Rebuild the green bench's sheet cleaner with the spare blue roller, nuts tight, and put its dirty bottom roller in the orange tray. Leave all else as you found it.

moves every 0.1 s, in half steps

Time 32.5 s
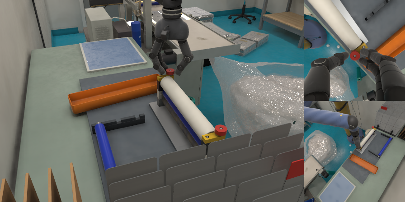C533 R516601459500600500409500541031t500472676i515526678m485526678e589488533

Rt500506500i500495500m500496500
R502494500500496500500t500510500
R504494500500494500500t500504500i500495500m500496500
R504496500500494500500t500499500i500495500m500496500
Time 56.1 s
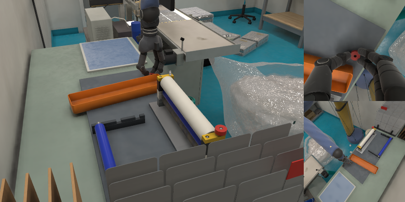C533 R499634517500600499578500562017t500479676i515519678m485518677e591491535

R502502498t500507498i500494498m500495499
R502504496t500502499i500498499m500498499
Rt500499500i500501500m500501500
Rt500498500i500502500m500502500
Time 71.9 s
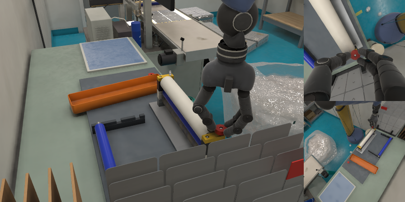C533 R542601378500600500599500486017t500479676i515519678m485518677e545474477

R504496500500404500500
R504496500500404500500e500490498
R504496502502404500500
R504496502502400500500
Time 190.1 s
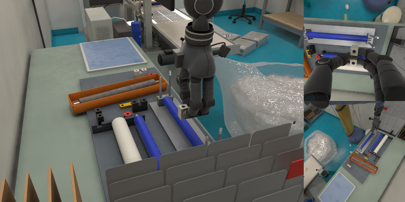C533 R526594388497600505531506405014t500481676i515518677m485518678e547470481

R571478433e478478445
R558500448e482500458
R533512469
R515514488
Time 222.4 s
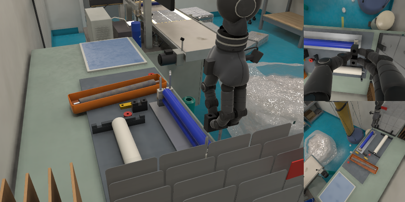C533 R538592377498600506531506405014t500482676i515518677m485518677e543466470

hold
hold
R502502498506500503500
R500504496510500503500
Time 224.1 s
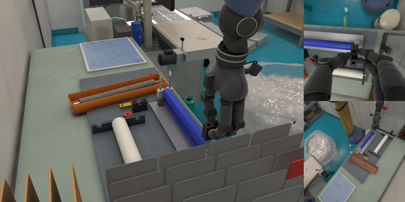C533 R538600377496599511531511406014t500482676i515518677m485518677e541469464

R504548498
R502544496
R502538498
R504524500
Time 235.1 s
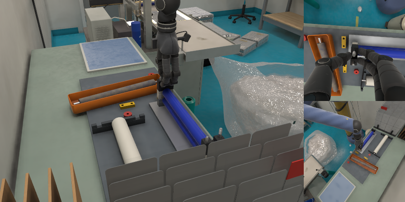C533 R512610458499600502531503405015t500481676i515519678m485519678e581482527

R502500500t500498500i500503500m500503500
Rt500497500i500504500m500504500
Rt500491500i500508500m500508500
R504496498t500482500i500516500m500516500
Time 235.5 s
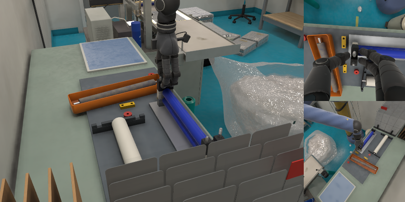C533 R511611458499600502531503405028t500474676i515525678m485525678e581481527

R504492498t500483500i500515500m500516500
R504474498i500511500
R503454494500498500500
R498448482500490500500
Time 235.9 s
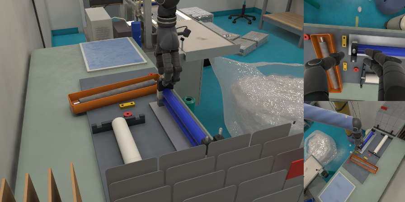C533 R512605457499600502532502405056t500460676i515538678m485539678e582480528

R490454463500478498500t500499501e476482477
R477472433500460498500e450478455
R469492412502446500500e434480437
R466508404502440500500e429486426
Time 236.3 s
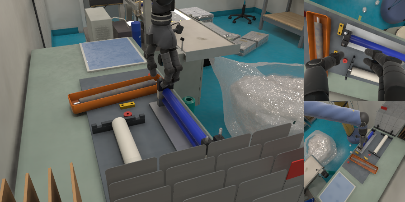C533 R506601442499600502561503421057t500459677i515539678m485539678e573476519

R464514404500438500500e430488420
R466514406498438500500
R466512404498438500500
R468514406498438500500
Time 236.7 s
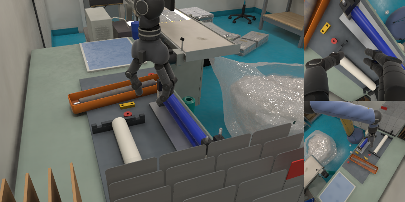C533 R498605422499600501590501456057t500459677i515539678m485539678e559474502

R466514404498438500500e443496410
R464514402498438500500e444494402
R464516402500440500500
R466520406500440500500
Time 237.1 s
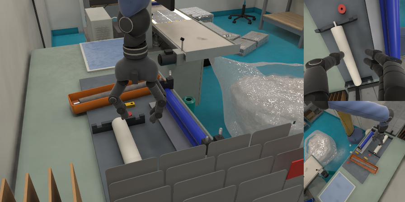C533 R489609401500600501600500500057t500459677i515539678m485539678e547473481

R469524412498444500500
R475528431498454502500
R485530452500470502500
R495526475500484502500
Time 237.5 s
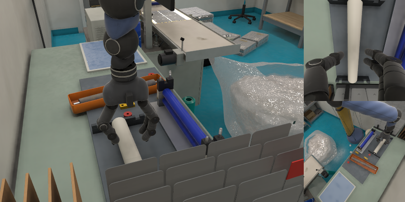C533 R484616388501600501595499530057t500459677i515539678m485539678e540475464

R501516490
R502506498498498502500
hold
R502496500
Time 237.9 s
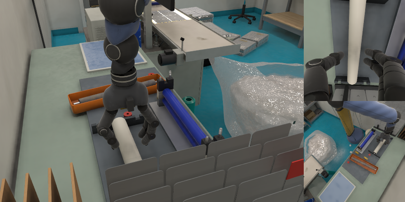C533 R484618387500600500595500531057t500459677i515539678m485539678e540476463

hold
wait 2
R504518498e495512485
R504540496e492522479
R504554496
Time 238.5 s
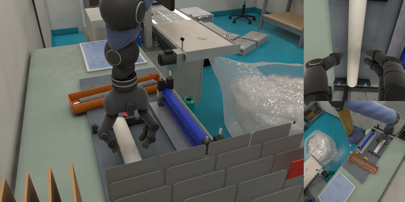C533 R484623387500600500595500531057t500459677i515539678m485539678e539478461

R502552498500500502500
R502540500
R502522498
R504506498
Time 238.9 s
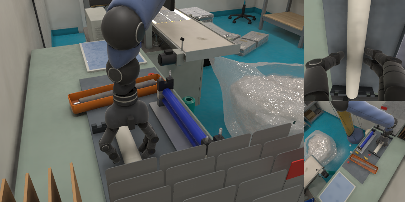C533 R484632387500600500595500531057t500459677i515539678m485539678e539483459

hold
hold
hold
R504496498t500505500i500496501m500497501
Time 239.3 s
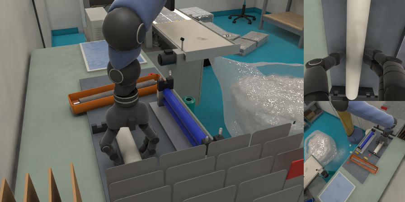C533 R484632387500600500595500531057t500459677i515539678m485539678e539483459

R506496497t500507500i500494501m500494501
Rt500507499i500495500m500495500
Rt500503500
Rt500501500i500494500m500494500
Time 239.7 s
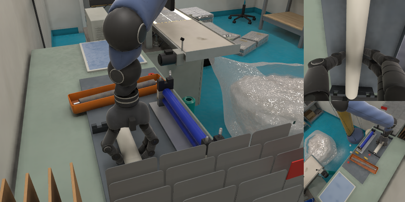C533 R484632387500600500595500531046t500465677i515533678m485534678e539483459

Ri500495500m500495500
Rt500504499i500498499m500499499
Rt500513497i500492498m500493498
Rt500522493i500486496m500486496
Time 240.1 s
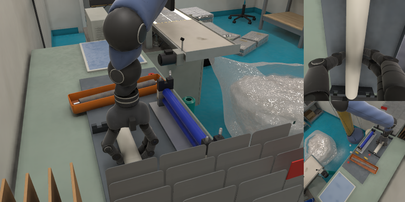C533 R484632387500600500595500531043t500466677i515532678m485532678e539483459

R504494500t500525491i500482495m500482495
R504476500
R506454501t500524492i500480494m500481495
R519432510
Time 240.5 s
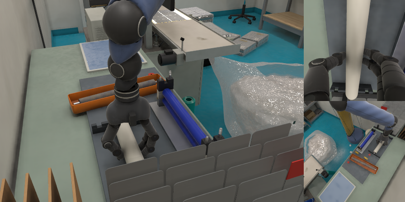C533 R485627387499600500595501531041t500468676i515532678m485531678e539482461

R535420526
R554424540e522458559
R565432547
R573440552
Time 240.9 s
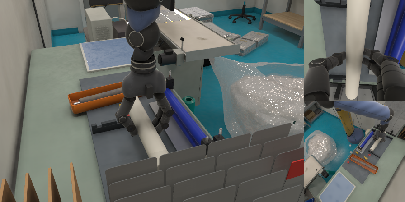C533 R495614394499600500595501531041t500468676i515532678m485531678e544472475

R573442552
R573442552
R573442552
R575444552e550510582
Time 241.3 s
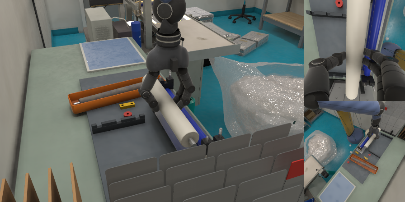C533 R512601407499600499595502531041t500468676i515532678m485531678e554469494

R573448552
R567462547
R554478538
R534508522
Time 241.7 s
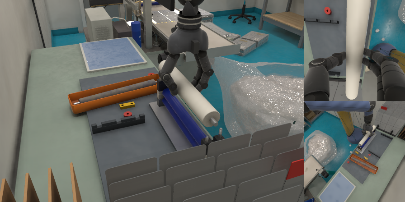C533 R524596417499600499595501531041t500468676i515532678m485531678e564472508

R513526507
R504528498
R502516498
R504504500
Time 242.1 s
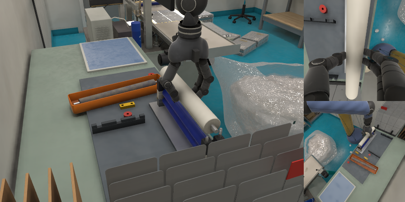C533 R525602417500600500595500531041t500468676i515532678m485531678e564474508

hold
hold
hold
hold
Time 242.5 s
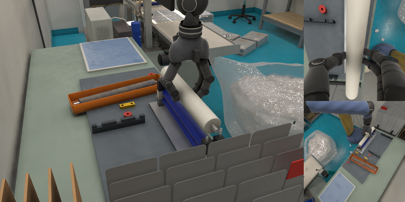C533 R525602417500600500595500531041t500468676i515532678m485531678e564474509

hold
R502494498
R502502498
R502514498
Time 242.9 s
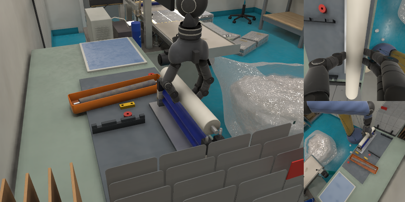C533 R525603417500600500595500531041t500468676i515532678m485531678e564474508

R502526498e490504485
R502530498e490508485
R502526496e495510493
R504518498
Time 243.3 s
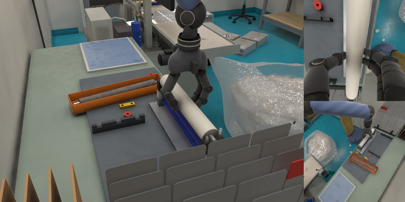C533 R525610417500600500595500531041t500468676i515532678m485531678e562476506

R504506498500500500500
R504498500
hold
hold
hold
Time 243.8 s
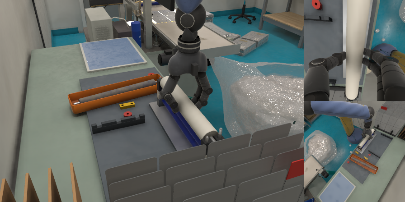C533 R525611417500600500595500531041t500468676i515532678m485532678e561476505

R502498498t500512497i500490498m500490498
R502500498t500499500i500499500m500499500
Rt500498500i500501500m500501500
Rt500498500i500503500m500503500
Rt500497500i500504500m500504500
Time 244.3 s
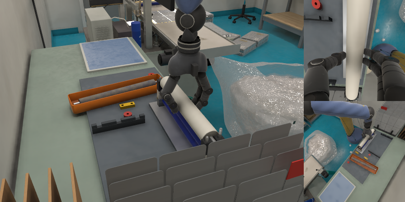C533 R525611417500600500595500531046t500465676i515534678m485534678e561476505

Rt500492500i500508500m500508500
Rt500490500i500509500m500509500
R504492500
R504470500
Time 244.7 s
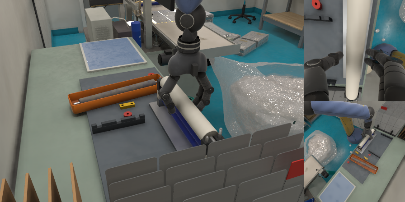C533 R525611417500600500595500531065t500455676i515543678m485543678e561476505

R502446498
R502430498
R501426506
R494444538502496500500e528484535
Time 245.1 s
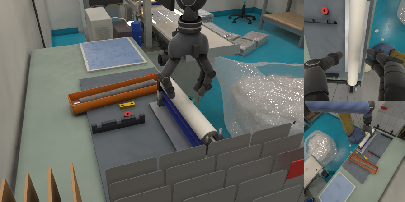C533 R524597418499600500595501532066t500455676i515544678m485544678e564473509

R487468569502492498500
R482488595500490498500
R479500606500490500500
R478504610500490500500
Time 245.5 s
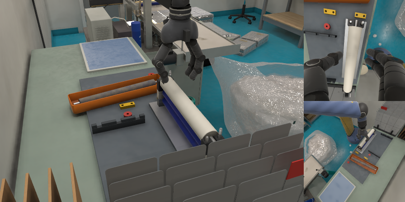C533 R520595436500600500593500538066t500455676i515544678m485544678e575475521

R477504608502490500500
R477512606502490502500
R479524602502490502500
R482542597502492502500
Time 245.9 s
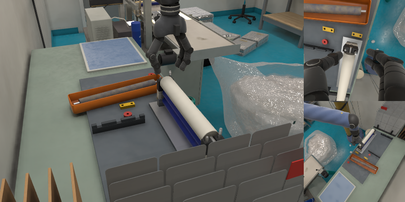C533 R514600461500600500589500545066t500455676i515544678m485544678e586479532

R483560585502494502500
R487582563500494500500
R494594538
R498590516
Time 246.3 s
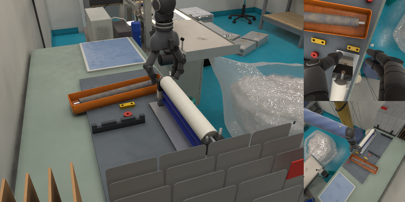C533 R512615473501600500587499548066t500455676i515544678m485544678e588482533

R502574502502500504500
R504546496
R506526497
R504508498e489496493
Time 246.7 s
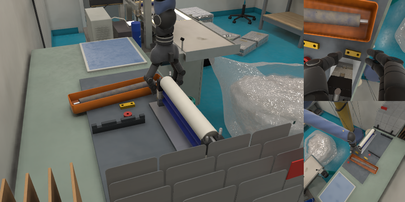C533 R512627474500600500587500549066t500455676i515544678m485544678e585484530

hold
hold
hold
R496516496
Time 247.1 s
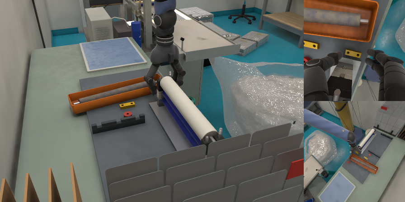C533 R512628474500600500587500548066t500455676i515544678m485544678e584483530

R492536495e478516480
R494536495e484520484
R500524498498500500500e491518491
R504508498
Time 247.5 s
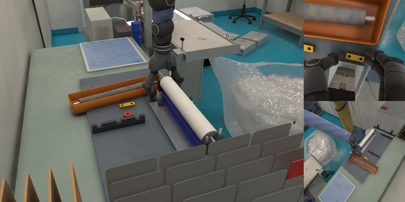C533 R510635473501600500587499548066t500455676i515544678m485544678e581486527

hold
R504502498500500502500
R502502498
Rt500504500i500496500m500496500
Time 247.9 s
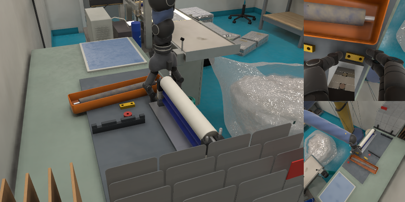C533 R510635473501600500587499549066t500455676i515543678m485543678e581487527

R504502498t500511500i500489500m500490500
Rt500503500i500497500m500497500
R504502498t500508499i500493499m500493499
Rt500512497i500489498m500489498
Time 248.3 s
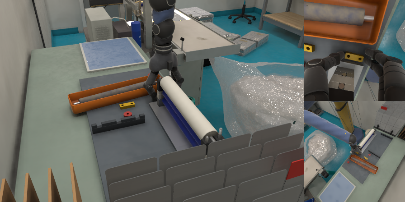C533 R511635473501600500587499549057t500460676i515540678m485540678e581487527

Rt500512498
Rt500509498i500490499m500490499
Rt500508499i500494500m500489499
Rt500509499m500488499
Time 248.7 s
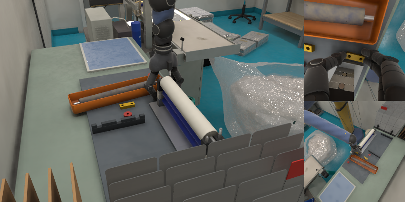C533 R511635473501600500587499549045t500466675i515528676m485538677e581487527

Ri500497500m500487499
Rt500509498
hold
R502498500t500510498i500498500m500486498
R502478500
R502452498m500484498
